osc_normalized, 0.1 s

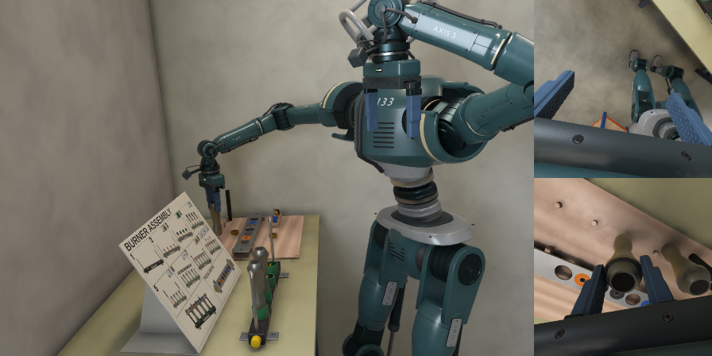R 415 -549 127, 0 0 -100, 18 -98 0, 41. L 290 308 475, 1 0 -100, 0 -100 0, 110. Base. Camera 842 1045 615, -36 -90 -24, -92 39 -8

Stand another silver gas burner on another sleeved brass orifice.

[0.003, 0.130, 0.027, 0.000, 0.000, 0.000, 0.44, 0.000, 0.000, 0.000, 0.000, 0.000, 0.000, -1.00, 0.000, 0.000, 0.000]
